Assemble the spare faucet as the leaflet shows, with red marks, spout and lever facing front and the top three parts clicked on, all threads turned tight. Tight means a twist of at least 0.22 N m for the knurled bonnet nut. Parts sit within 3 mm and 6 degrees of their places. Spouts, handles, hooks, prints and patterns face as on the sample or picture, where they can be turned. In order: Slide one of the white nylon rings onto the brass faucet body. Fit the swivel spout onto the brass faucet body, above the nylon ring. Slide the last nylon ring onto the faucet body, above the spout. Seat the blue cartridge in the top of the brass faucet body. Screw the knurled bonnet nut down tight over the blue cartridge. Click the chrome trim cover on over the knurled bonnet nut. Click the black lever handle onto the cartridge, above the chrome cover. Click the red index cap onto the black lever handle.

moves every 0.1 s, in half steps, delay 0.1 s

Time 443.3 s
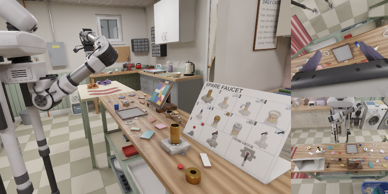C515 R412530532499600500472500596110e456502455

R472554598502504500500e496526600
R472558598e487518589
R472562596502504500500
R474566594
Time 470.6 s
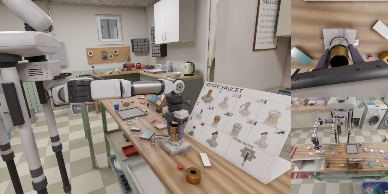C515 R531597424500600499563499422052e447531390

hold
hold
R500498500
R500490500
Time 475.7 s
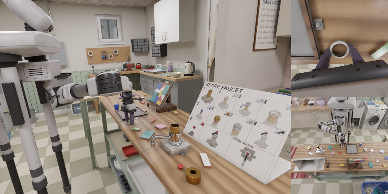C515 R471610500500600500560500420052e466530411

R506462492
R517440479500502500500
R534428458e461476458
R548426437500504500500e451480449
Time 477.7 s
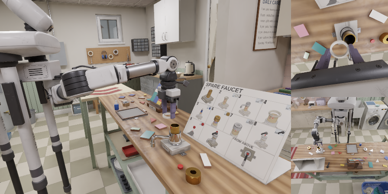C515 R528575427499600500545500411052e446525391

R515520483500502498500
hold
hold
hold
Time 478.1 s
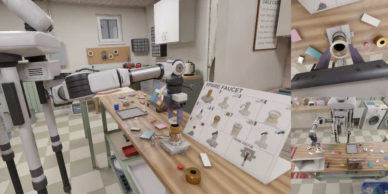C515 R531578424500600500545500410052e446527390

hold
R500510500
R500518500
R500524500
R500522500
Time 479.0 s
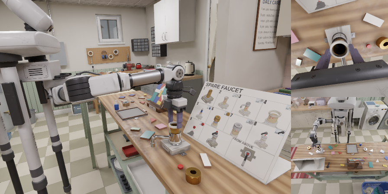C515 R531583424500600500545499411052e446529390

hold
R500510500
R500520500
R500528500
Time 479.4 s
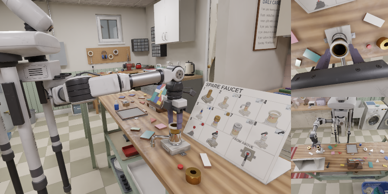C515 R531585424500600500545499411052e446530389

R500526500
R500522500
R500516500500498500520
hold
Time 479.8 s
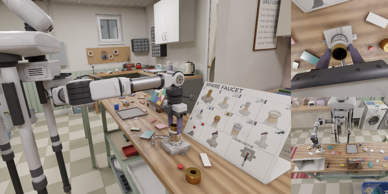C515 R531590424500600500545500411052e446532389

hold
hold
hold
R500500500
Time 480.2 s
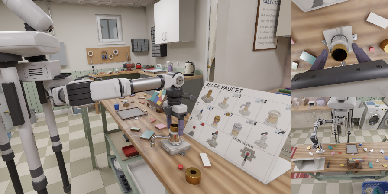C515 R531590424500600500545500411072e446532389

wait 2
R500490500
R498474502
R495450510500502500500
R485434523
R471432548500504500500
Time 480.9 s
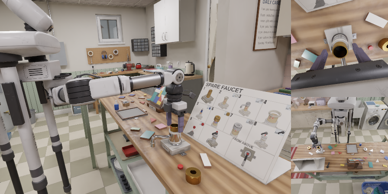C515 R531583425500600500545500411072e446528390

R456438569500504500500
R447454587500506502500
R444466594500506502500
R442476598500506500500
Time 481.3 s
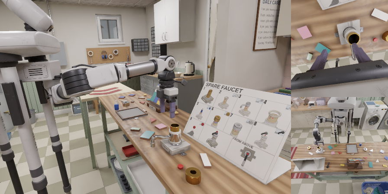C515 R523573437500600500542500409072e444522391

R440482598500506500460
R440486598500506500460e511482517
R440492598500506502460
R440496600500506502500e527502522
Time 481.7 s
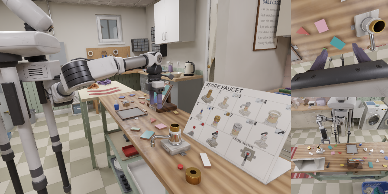C515 R511569456501600499538499408072e445517393

R440498600500508500460e536514524
R442500598502508500474
R442502598502506500500
R440504598500506502500e543498546
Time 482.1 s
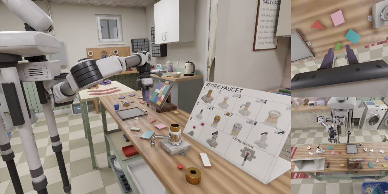C515 R498568476500600499534499406032e451518398

R440504600500506502500e553516551
R442506598500506500500
R442508598500506500500
R440510598500506500500e546500571
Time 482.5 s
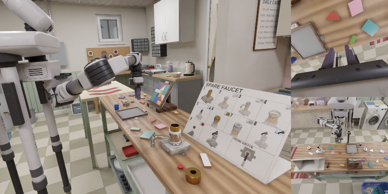C515 R486569496500600499530499405030e460518409

R440510600502508500500e553518577
R442512598502506500500e549514583
R442512598502506500500
R442514598500506500500e532492594
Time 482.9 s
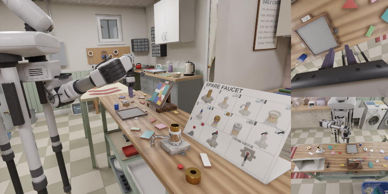C515 R472571518500600499525499403030e471518429

R442516598500508500500e536516602
R442520598e534526606
R442520598502506500500e522514607
R442520598502506500500
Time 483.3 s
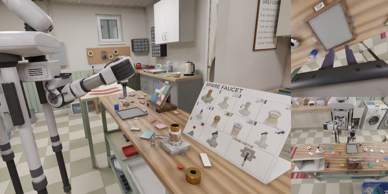C515 R460575537500600499521499402030e477520450

R442522598502508500500
R444526596500506500500
R446530593500506500500
R449532585502506500500
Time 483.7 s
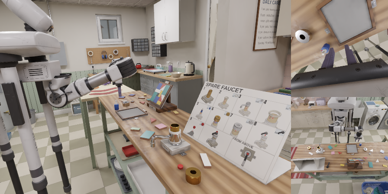C515 R448580556500600499516499401030e476520472

R458532571
R473530548502504500500
R483524525
R493514510
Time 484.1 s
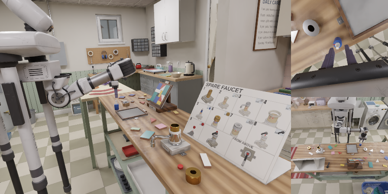C515 R441585568500600500513500401030e474522483

hold
hold
hold
R500510500500506500500
R498522500500512500500
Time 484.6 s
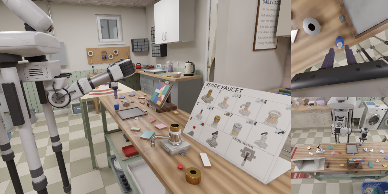C515 R440587570500600500512500401030e474522485

R494534498500518502500e504518504
R494536498500520502500e506520502
R496534500
R498526500500506500500
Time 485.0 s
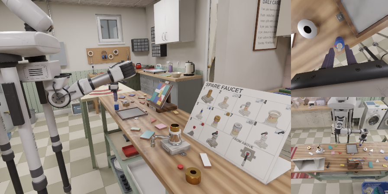C515 R439593569500600500502500400030e474525485

R498516500
hold
hold
hold
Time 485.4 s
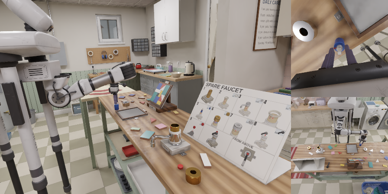C515 R438597569500600500499500400030e475527486

R500500500500500500470
hold
hold
hold
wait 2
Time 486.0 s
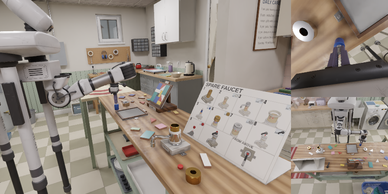C515 R438597569499600500499500400008e475527486

R502492500
R502480500
R507464488500494500500
R518448467500486500500
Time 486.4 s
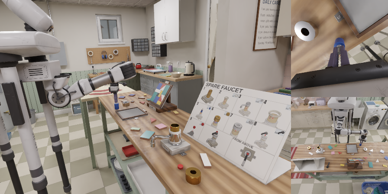C515 R439594569499600500499500400008e475526485

R535440442500478500500
R547440423500470500500
R555450411500466500500
R558458404500462500500
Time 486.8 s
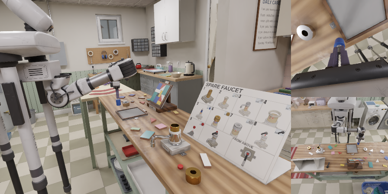C515 R446583557500600501516501401008e476521473

R560462402500462500500
R560466400498462500500e499514388
R560470400498460500500
R560472400498460500500
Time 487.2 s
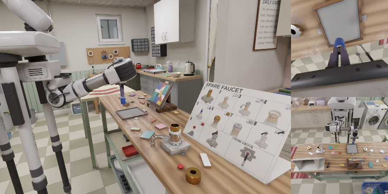C515 R460575535499600500545501411008e477523445

R562474400500460500500
R562476400500460500500
R562478398500460500500
R562478398498460500500e458498408
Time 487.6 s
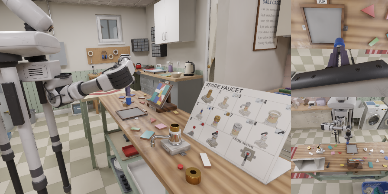C515 R471570518499600501565501424008e474526429

R562480398498460500500e453488417
R560480400500460500500e445476421
R560482400500460500500e448488427
R562482398500460500500e448488435
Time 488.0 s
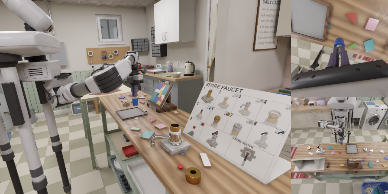C515 R486566495499600500585501447008e462524408

R562484398500458500500e451490445
R564484398500458500500e455494453
R562486400500458500500e456486461
R562488398500460500500e464496466
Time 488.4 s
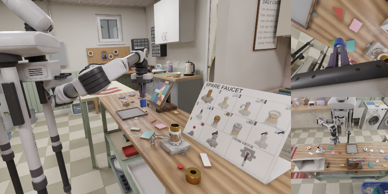C515 R499563475499600501596502473008e453523398

R562488398498460498500e472506472
R564490398500458500500e475500477
R564492398500458500500e477488485
R564492398500458500500e483492489
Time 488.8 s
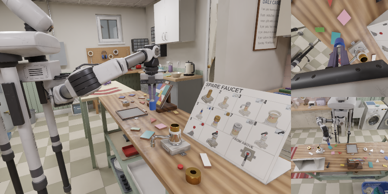C515 R512561454498600500600502501008e447522393

R562496398498458498500e493512490
R564500398498458498500e502512496
R560506402500462500500e500496502
R557510412500464500500e502490506
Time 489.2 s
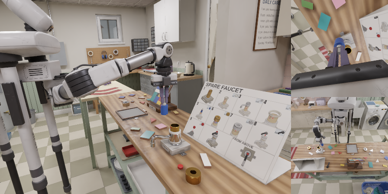C515 R525561434498600500596502528008e447523392

R544514431500472498500
R528518458498482498500
R515518479498490500500
hold
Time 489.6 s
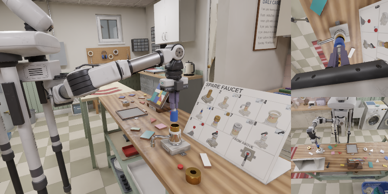C515 R531563424499600499591501541008e448524393

hold
hold
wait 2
R500508500502502498500
R500518502
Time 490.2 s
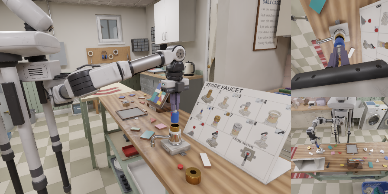C515 R531564424499600499591502542008e448524393

R500522502502502498500
R500522502
R498518500
R498512500
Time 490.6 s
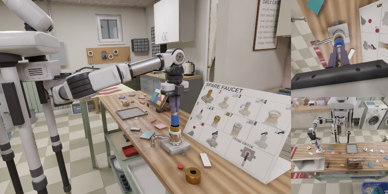C515 R531568424500600500591500541008e447527391

R500506500
hold
hold
hold
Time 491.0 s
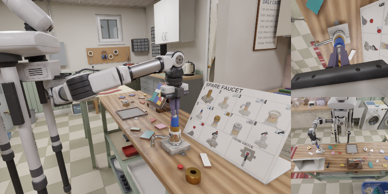C515 R531570424500600500591500541008e447527391

R500506500
R500516500
R500528500
R500532500
R500530500
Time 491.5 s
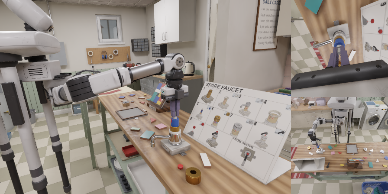C515 R531573424500600500591500541008e447529391

R500520500
R500514500
R500510500
R500508500
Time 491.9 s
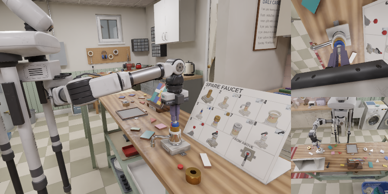C515 R531577424500600500591500541008e447531390

hold
hold
R500506500500500500522
hold
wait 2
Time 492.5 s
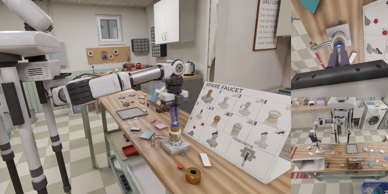C515 R531578424500600500591500541020e447531390

hold
hold
R500492500
R500484500
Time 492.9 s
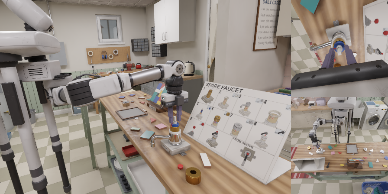C515 R531578424500600500591500541030e447532390

R501476486500500500540
R502470464500498500500
R504478436
R507494413
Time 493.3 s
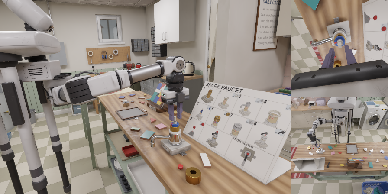C515 R532573418500600500591500542030e446529389

R506514399500498500500
R508526395
R508536397
R508546401500498500500
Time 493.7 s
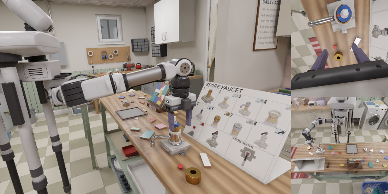C515 R534577397500600500590500543070e444532387

R506556407
R507564413
R504568430
R505570448498498498500
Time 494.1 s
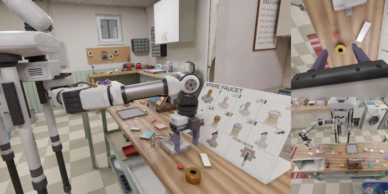C515 R535588382500600500590500544070e444537386

R502560468
R501544484
R500524496500500500500
hold
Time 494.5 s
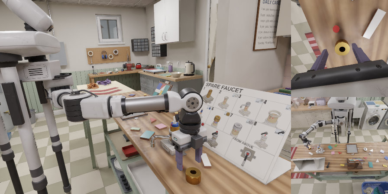C515 R535599376500600500589500545070e444543385

R500502500
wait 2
R506504498500494500500
R510510493500486500500
R513518489500476500500
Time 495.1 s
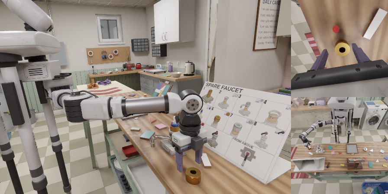C515 R536600376500600500588500547070e445544386

R515522485498472500500
R511528489498480500500
R506532496
R500530500
